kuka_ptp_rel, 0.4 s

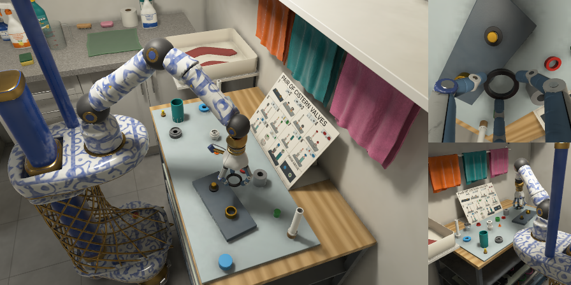R joints 15 45 -32 86 26 56 -71, 484 -313 954, -1 0 -100, 96 28 -1, 53, tips 0 -31 147, 32 19 146, -31 17 147. Torso joints 585. Base. Camera 195 -955 1815, 23 68 -70, 95 -31 0

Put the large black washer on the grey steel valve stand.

PTP_REL {A1 10.32, A2 8.55, A3 0.08, A4 -13.99, A5 2.06, A6 5.44, A7 -5.77}
GRIP(38.3)
SET_index({index_x 1.3, index_y -0.3, index_z 0.0})
SET_middle({middle_x 1.3, middle_y 1.0, middle_z 0.7})
